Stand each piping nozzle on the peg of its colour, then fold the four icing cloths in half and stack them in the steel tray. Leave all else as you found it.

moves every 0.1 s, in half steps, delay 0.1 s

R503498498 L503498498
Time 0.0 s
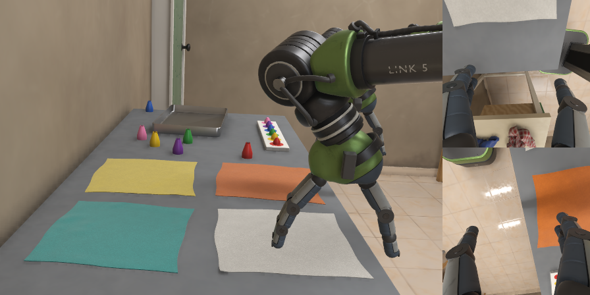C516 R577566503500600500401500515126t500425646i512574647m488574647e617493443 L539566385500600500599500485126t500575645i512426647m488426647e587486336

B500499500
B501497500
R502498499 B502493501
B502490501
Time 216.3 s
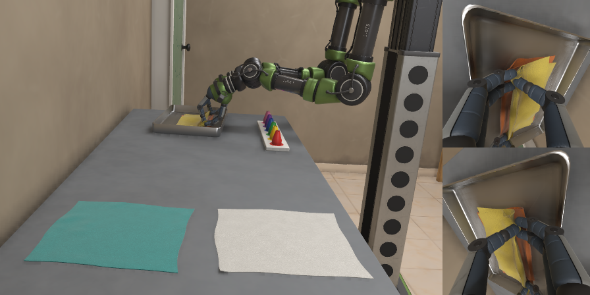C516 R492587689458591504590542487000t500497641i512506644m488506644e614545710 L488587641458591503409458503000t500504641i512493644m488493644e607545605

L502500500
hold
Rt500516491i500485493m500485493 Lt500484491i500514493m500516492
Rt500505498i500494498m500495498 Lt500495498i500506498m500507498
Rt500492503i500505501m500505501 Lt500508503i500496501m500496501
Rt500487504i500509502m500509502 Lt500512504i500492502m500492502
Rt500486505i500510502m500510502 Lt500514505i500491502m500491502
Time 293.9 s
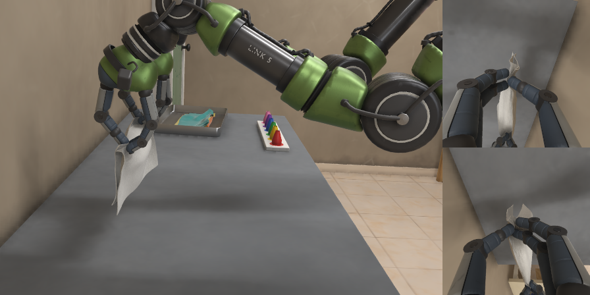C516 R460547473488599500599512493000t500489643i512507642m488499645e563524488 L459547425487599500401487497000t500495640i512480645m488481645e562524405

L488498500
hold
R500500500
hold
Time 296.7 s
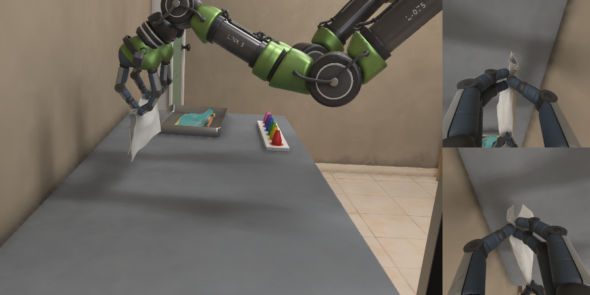C516 R453546544487599500599513491000t500489643i512507642m488499646e559522554 L452546496486599501401486498000t500495640i512480645m488481645e556522471

L502502500 B504427498
B505426498
B505426498
B505425498
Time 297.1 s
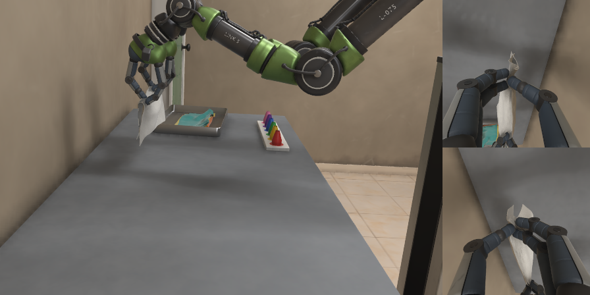C516 R453546576487599500599513490000t500489643i512507642m488499646e558522585 L451546528486599501401486499000t500495640i512480645m488481645e555522503

B504425498
B505426498
B505427498
B505429498
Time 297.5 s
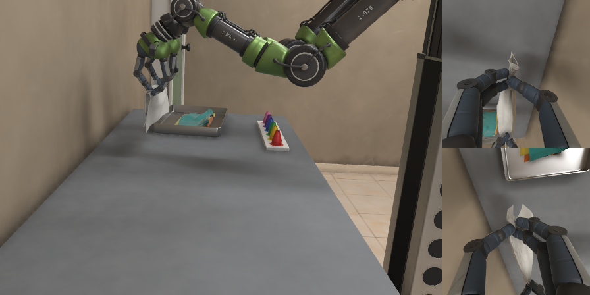C516 R452546609487599500599513490000t500489643i512507642m488499646e557522617 L450546561486599501401486499000t500495640i512480645m488481645e554522535

B504430498
B504433498
B504435498
B504439498
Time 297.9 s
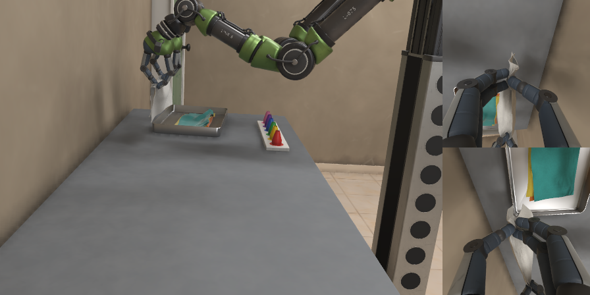C516 R451546639487599500599513489000t500489643i512507642m488499646e557522647 L449546591486599501401486500000t500495640i512480645m488481645e553522565

B503442499
B503446499
B503449499
B503454498
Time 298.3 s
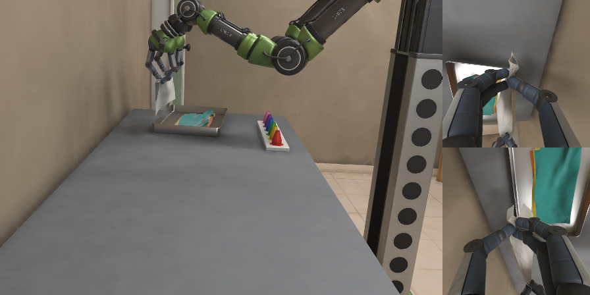C516 R451546664487599500599513489000t500489643i512507642m488499646e557522672 L449546616486599501401486500000t500495640i512480645m488481645e553522590

B503458499
B502463499
B502468499
B502474499
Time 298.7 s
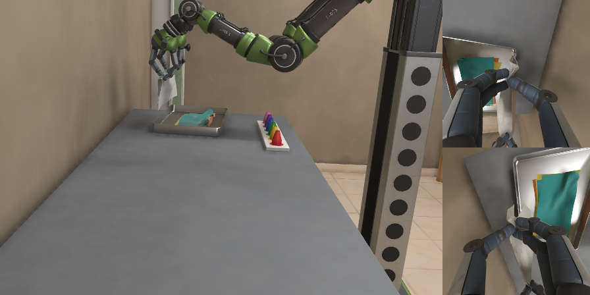C516 R451547682487599500599513489000t500489643i512507642m488499646e557522691 L448546634486599501401486501000t500495640i512480645m488481645e552522608

B502479500
B501484500
B500489500
hold
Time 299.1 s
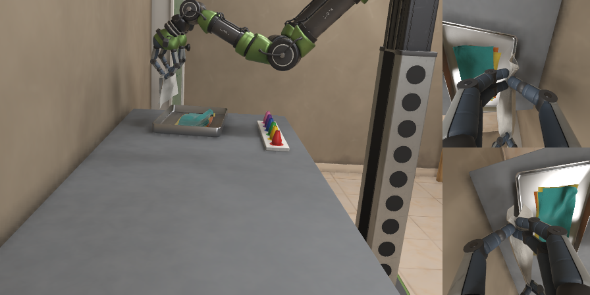C516 R451546690487599500598513488000t500489643i512507642m488499646e556522700 L448546642486599501401486501000t500495640i512480645m488481645e552522618

hold
hold
hold
hold
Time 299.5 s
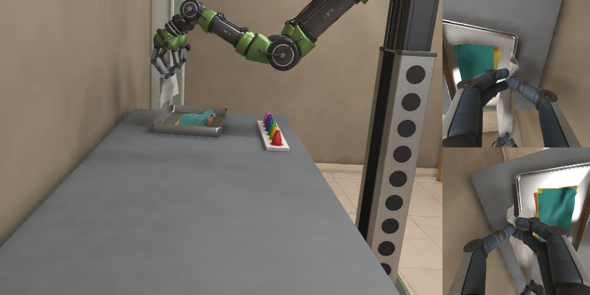C516 R451546690487599501598513488000t500489643i512507642m488499646e557522702 L448546642486599501401486501000t500495640i512480645m488481645e552522619

hold
hold
hold
hold
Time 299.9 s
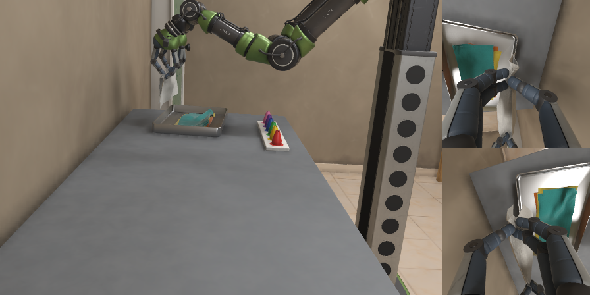C516 R451546691487599501598513488000t500489643i512507642m488499646e557522702 L448546643486599501401486501000t500495640i512480645m488481645e552522619

hold
R502498500 L502498500
hold
R504500500 L504500500
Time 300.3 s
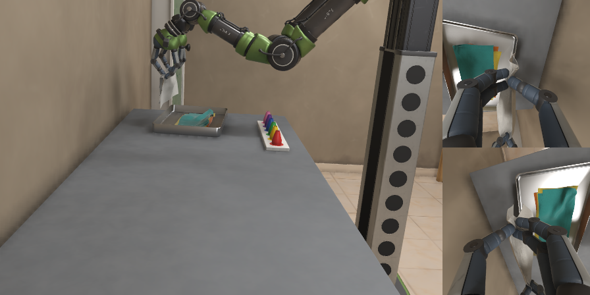C516 R451546691487599501598513488000t500489643i512507642m488499646e557522702 L448546642486599501401486501000t500495640i512480645m488481645e552522619

R506504500 L506504500
R508508500 L510506499
R510512499 L512510501
R512514501 L516512501t500482488
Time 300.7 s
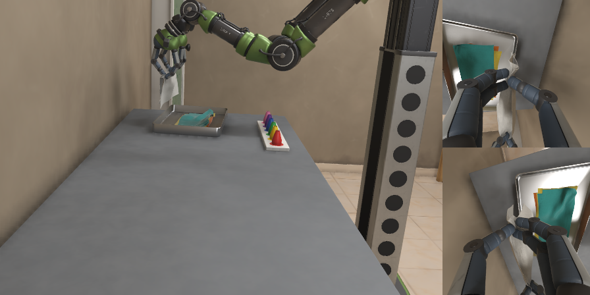C516 R452547691487599501598513488000t500489643i512507642m488499646e557523702 L449547643486599501401486501000t500495640i512480645m488481645e552523619

R514518501 L518516503
R516522503 L522518503
R516524503 L524520505m500519493
R518526503 L524520505i500519493
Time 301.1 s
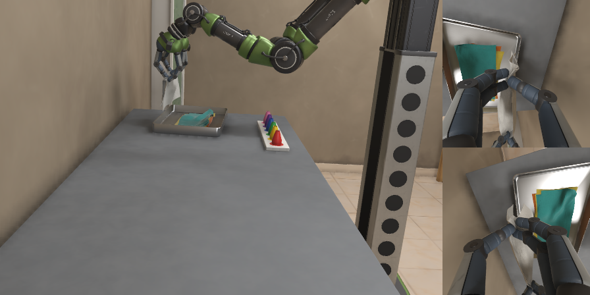C516 R453550691487599501598513488000t500489643i512507642m488499646e559524702 L451549643486599501401486501000t500495640i512480645m488481645e555524619

R516526503 L524522505
R516528503 L522524503t500482487
R514528501 L520524503
R512530501 L516526501
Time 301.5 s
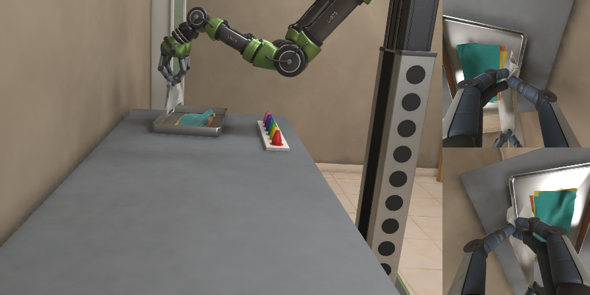C516 R456554691487599501598513488000t500489643i512507642m488499646e562527702 L455553644486599501401486501000t500495640i512480645m488481645e558527619

R510532499 L514526499
R508532500 L512524499
R506532500 L512526499
R506532500500500502500 L512526499500500502500
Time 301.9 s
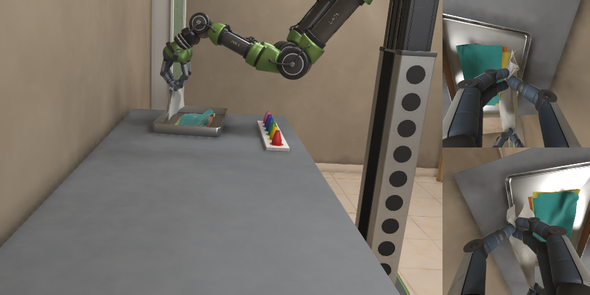C516 R457560691487599501598513488000t500489643i512507642m488499646e564528703 L457557644486599501401486501000t500495640i512480645m488481645e561529618

R508532500 L512526499500500504500
R512530499500500506500 L514524499500500506500
R516526499500500508500 L518524497500500506500
R522522499500500508500 L522522497500502508500
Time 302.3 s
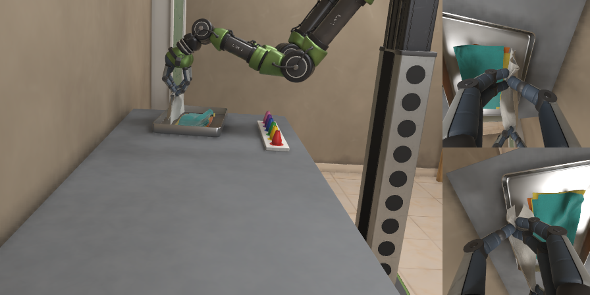C516 R458565691485599501598515489000t500489643i512507642m488499646e567530703 L458562644484599501401484500000t500495640i512481645m488481645e564531617

R526520499500500508500 L524520497500502508500
R530518498500502508500 L526518497500502508500
R532516498501502510500 L526516497500500508500
R532514498501502510500 L526518497500500508500
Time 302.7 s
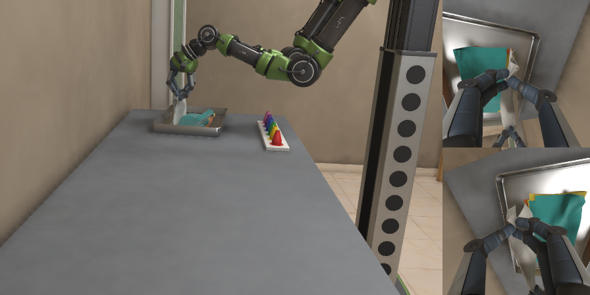C516 R462568691481598501597519488000t500489643i512507642m488499646e572534704 L462565644480598501402480501000t500495640i512481645m488481645e569534616

R532514498502500508500 L526518499500500508500
R532514498502500508500 L526516499500500508500
R532514498500500508500 L528516496500500508500
R532516498500500508500 L526516497501500510500
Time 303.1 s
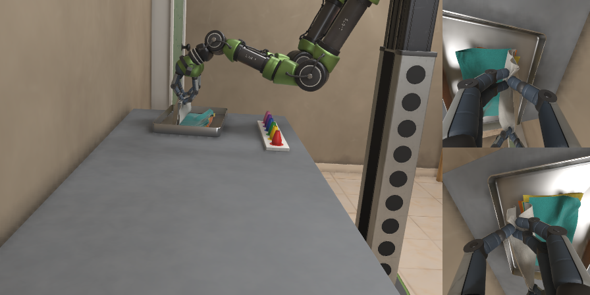C516 R466571691476597502596524488000t500489643i512507642m488499646e579537704 L465568643476597502403476501000t500495640i512481645m488481645e575537615

R532516498500500508500 L526518497501502510500
R532514498500500508500 L526516497500502508500
R532514498501502510500 L526518497500502508500
R532514498501502510500 L526516497500500508500
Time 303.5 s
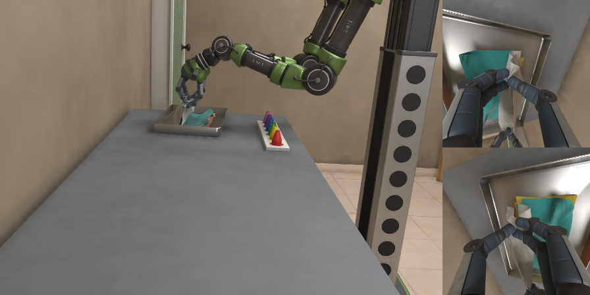C516 R471573690472596502595528488000t500489643i512507642m488499646e586540705 L469571643471596502404471502000t500494640i512481645m488481645e581540613

R532514498501502510500 L526516497500500508500
R532514498500500508500 L528518496500500508500
R534514498502500508500 L526516497500500508500
R532514498502500508500 L528518496500500508500
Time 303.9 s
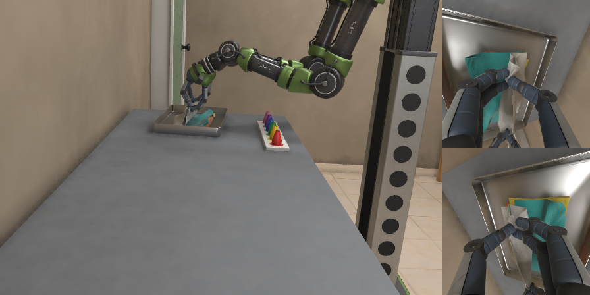C516 R476576690467594502594533488000t500489643i512507642m488499646e593542706 L473574643467594502406467502000t500495640i512481645m488481645e587542611

R534514498502500508500 L526516499500502508500
R532512498500500508500 L528516496500502508500
R534514498500500508500 L526514497503502510500
R532514498501502510500 L526516497501500510500
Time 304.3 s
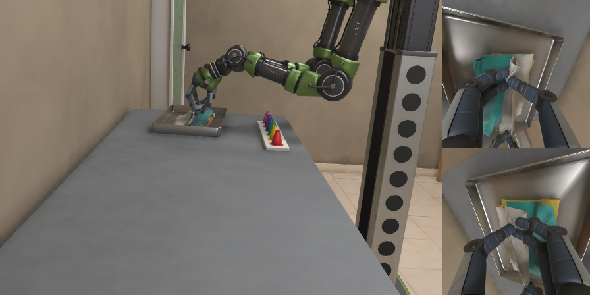C516 R481578690463593503592537488000t500489643i512507642m488499646e600544707 L477577642463593503407463502000t500494640i512481645m488481645e593543609

R532514498501502510500 L526516497500500508500
R532512498500502508500 L526516499500500508500
R532512498500500508500 L526516499500500508500
R532512496500500508500 L526516499500500508500
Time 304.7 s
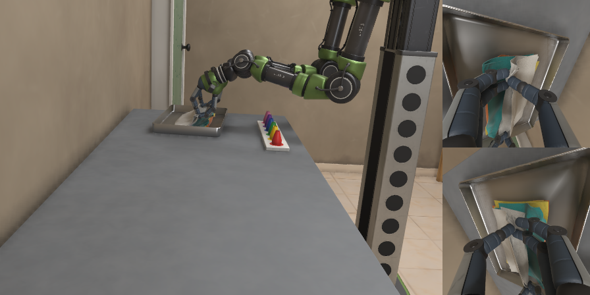C516 R486580689458591504590542487000t500489643i512507642m488499646e607545709 L480579642458591503409458502000t500494640i512481645m488481645e599545607

R530512496500500508500 L524514497500500506500
R528510498 L522512497
R522508499 L518512497500500504500
R520508501 L516510497
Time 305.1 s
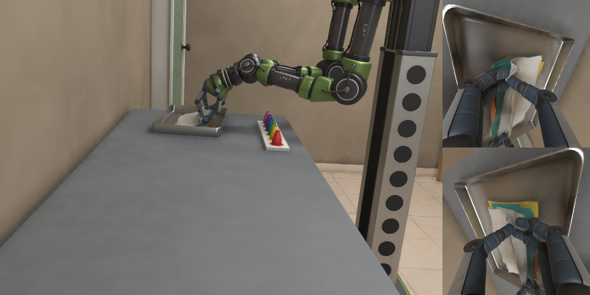C516 R490582689455589504588545488000t500489643i512507642m488499646e612545710 L484582642455589504411455502000t500494640i512481645m488482645e603545605

R516506499 L512508499
R512504499 L510504499
R508502500 L508502500
hold
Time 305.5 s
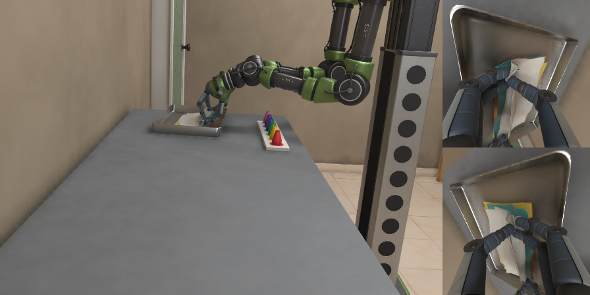C516 R492583689455589504588545487000t500489643i512507642m488499646e615546711 L486583642454589504411454502000t500494640i512481645m488482645e606545604

hold
hold
R504500500500500504500 L504500500500500502500
R508500500500500506500 L506500500500500506500
R512502499501500510500 L508500498501500510500
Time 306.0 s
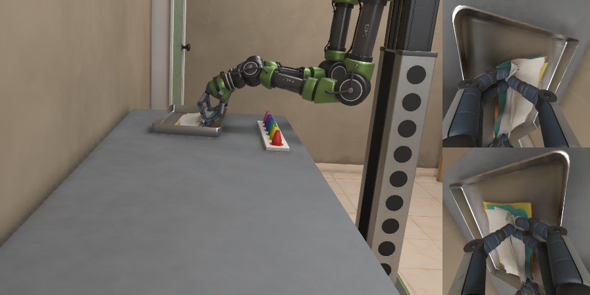C516 R492584689454589504588546488000t500489643i512507642m488499646e615546711 L486583642454589504411454502000t500494640i512481645m488482645e606545604

R514500499501500514500 L510500497503502512500
R514502499503502516500 L510500497503500514500
R514502499503500516500 L512500499503500514500
R512504499501500514500 L510500499501500514500
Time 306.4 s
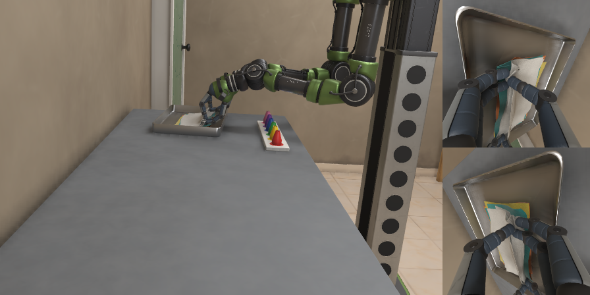C516 R494584688448585505584552488000t500489643i512507642m488499646e619546712 L487584641448586505414448502000t500494640i512481645m488482645e609546603

R512504499501500512500 L510500499501502512500
hold
hold
hold
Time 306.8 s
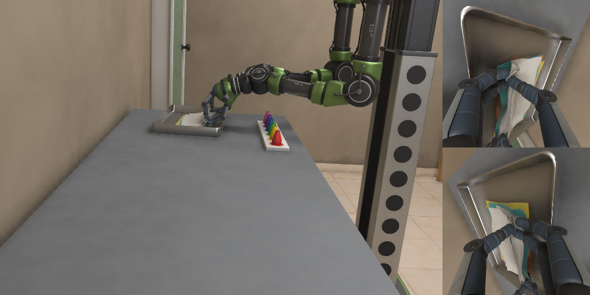C516 R495584688443582505581557488000t500489643i512507642m488499646e622546714 L488584641443582505418443502000t500494640i512481645m488482645e612546601

R502498500
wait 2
Rt500520489i500492497m500481489 Lt500485490i500517494m500517494
Rt500511496i500498501m500495496 Lt500499498i500512497m500511497
Rt500499502i500506504m500510500 Lt500516504i500506501m500505501
Rt500494503i500508504m500516501 Lt500522505i500503502m500502502
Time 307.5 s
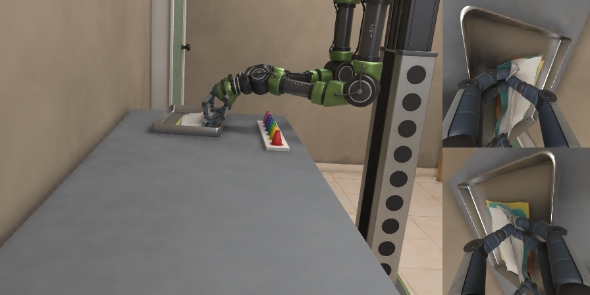C516 R495584688443582505581557488000t500489643i512508642m488500646e622546714 L488584641443582505418443502000t500495640i512481645m488482645e613546601

Rt500492503i500508503m500515501 Lt500522505
Ri500505502m500510501 Lt500512502i500499501
Rm500504500 Lt500503501
Rt500499500i500503501 Lt500499500
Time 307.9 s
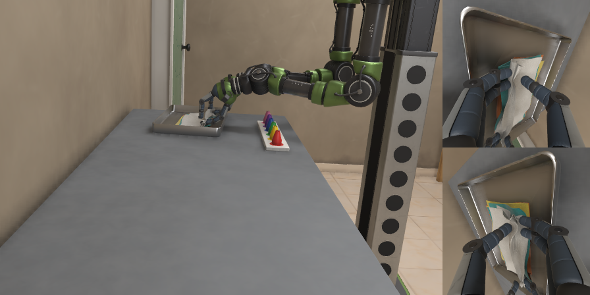C516 R495584688443582505581557488014t500484645i512514646m488515647e622546714 L488584641443582505418443502016t500518646i512485647m488484647e613546601

Rt500497500i500507501m500504501 Lt500502500i500497500m500497500
R504498500m500505501 L502496500t500502500
R504496500t500496500i500511500m500508500 L502494500t500505500i500495500m500495500
R504494500t500497500i500511500m500507500 L502492500
R504494500t500495500i500513500m500509500 L502492500t500505500i500495500m500495500
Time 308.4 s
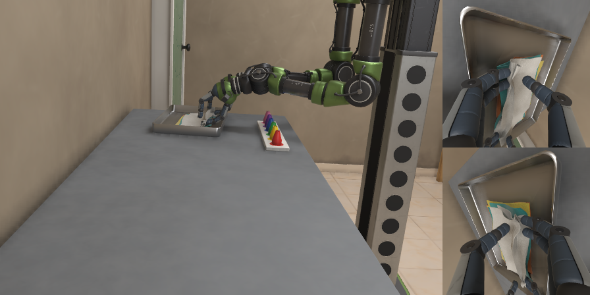C516 R495584688443582505581557488020t500480646i512517646m488518647e622546714 L488583641443582505418443502021t500520646i512482647m488482647e613546601

R504492500i500513501m500509501 L502490500
R506490502i500512501 L502486500
R508488500i500511501m500506500 L506484500
R512484499m500504500 L508480500
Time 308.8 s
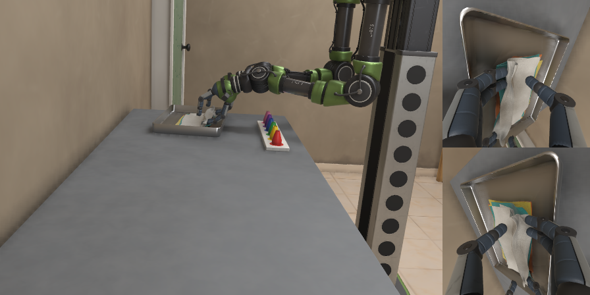C516 R495582688443582505581557488031t500476646i512523646m488525647e622546714 L488582641443582505418443502030t500524646i512477647m488477647e613546601

R514478499 L512476499
R516474499t500494500i500513500m500507500 L512472497t500506500i500493500m500493500
R516468499i500512500m500503500 L514468497
R514462497i500502500m500501500 L516464497
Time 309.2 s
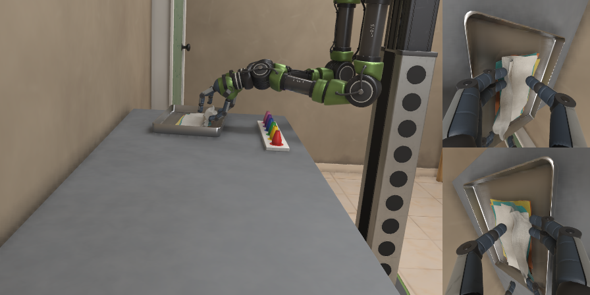C516 R497580688443582505581557488039t500474646i512532647m488529647e624545714 L489579641443582505418443502033t500526646i512476647m488476647e614546601

R514458497i500495500 L516460499
R512456497i500493500 L512456499
R508454498i500495500m500499500 L508454500
R504456498i500497500 L504456500
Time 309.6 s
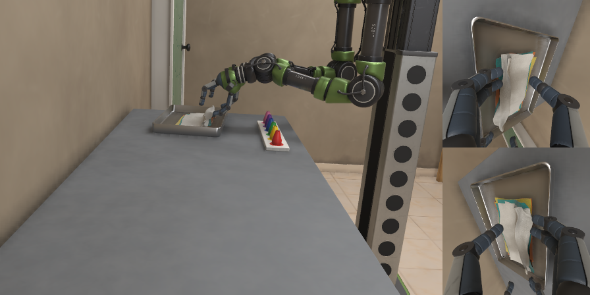C516 R499573688443582505581557488045t500469646i512533647m488531647e625545715 L492573641443582505418443502043t500531646i512470647m488470647e615546600

R502458500 L502458500
R502464500 L502464500
R502472500 L502472500
R502480500 L502480500
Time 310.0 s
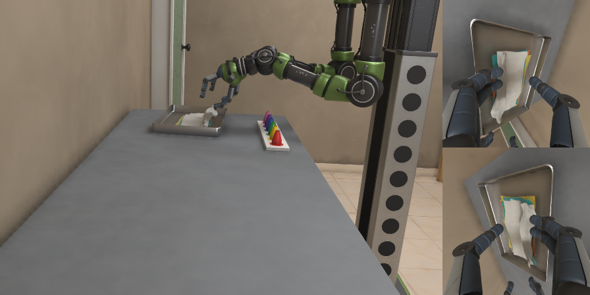C516 R499567688443582505581557488044t500469646i512530647m488530647e624545715 L492566641443582506418443502044t500531646i512470647m488470647e614546600

R502488500
hold
hold
hold
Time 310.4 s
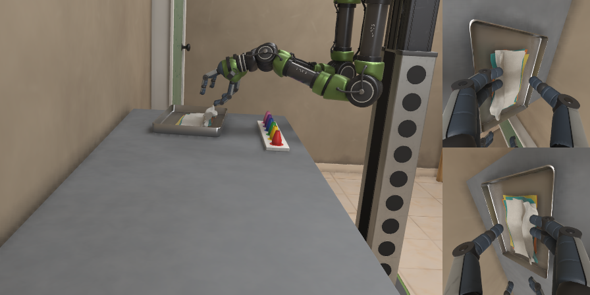C516 R499565688443582505581557488044t500469646i512530647m488530647e624545714 L492564641443582506418443502044t500531646i512470647m488470647e614546600

hold
hold
hold
L502500498
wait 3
R494500498500500496500 L496500502500500496500
R484504499500500492500 L488504505500500492500
R466508498499500482500 L472510509499498484500
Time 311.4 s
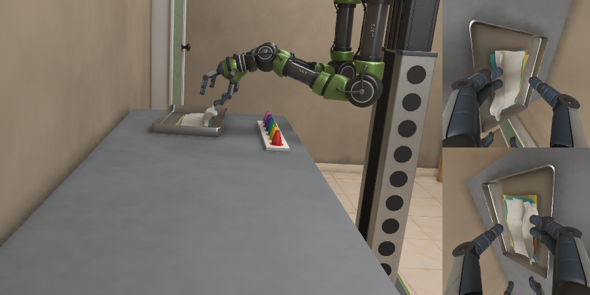C516 R499565688443582505581557488044t500469646i512530647m488530647e624545714 L492564641444582505418443502044t500531646i512470647m488470647e614546601

R452514497499500474500 L461516514497498476500
R440516495496500468500 L449518517496498468500
R434518494496500466500 L445520519496500464500
R432518494496500464500 L443522521496500464500
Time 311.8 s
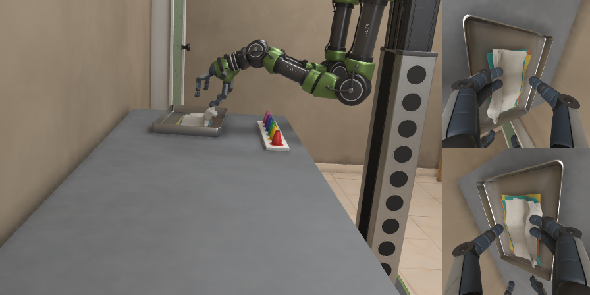C516 R492567687453588504587547487044t500469646i512530647m488530647e613546710 L486566642453588504412453502044t500531646i512470647m488470647e604545605

R434520494496498464500 L447526521496500464500
R442530495498498468500 L457534516498500468500
R454542496499500474500 L469544512499500474500
R474552497499500482500 L484550507499500484500
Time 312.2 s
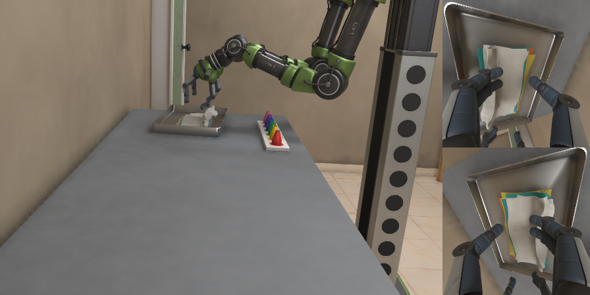C516 R482571686472596502595528487044t500469646i512530647m488530647e595543705 L478571646472596502404472503044t500531646i512470647m488470647e588542612

R490554499 L496552504500500492500
R502548498 L502544502
R506536498 L506534500
R508522500 L506520500
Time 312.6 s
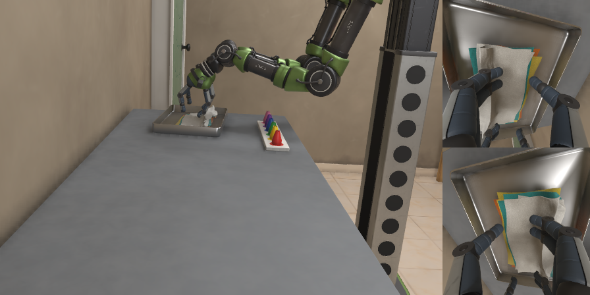C516 R478579686479598502597521487044t500469646i512530647m488530647e590541704 L476580646479598502402479503044t500531646i512470647m488470647e584541613

R508508500 L508510500
R512500499 L512502499
R516496499 L516496499
R522496497 L520496499
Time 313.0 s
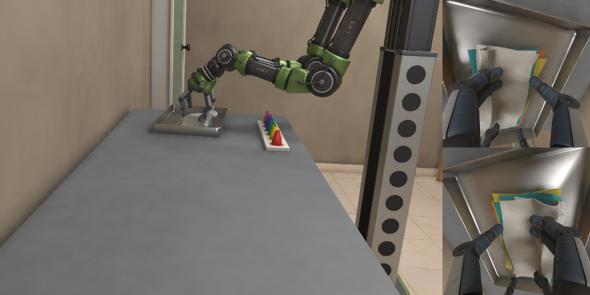C516 R479582686479598502597521487044t500469646i512530647m488530647e591542705 L476582646479598502402479503044t500531646i512470647m488470647e585541613

R526496499 L522496499
R528496498 L524498499
R528496498 L524498497
R528498496 L524498497
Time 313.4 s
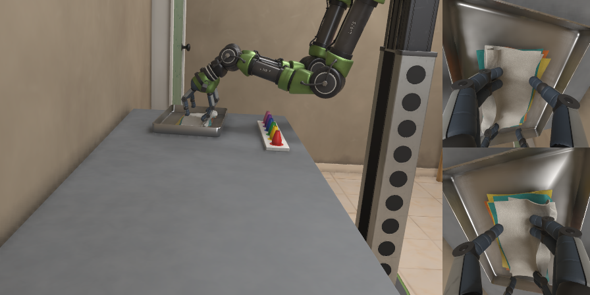C516 R483582685479598502597521487044t500469646i512530647m488530647e594542705 L480582646479598502402479503044t500531646i512470647m488470647e588542612

R528498496 L524498497
R528498497 L524500497
R528500498 L524500499
R526502499 L522500499
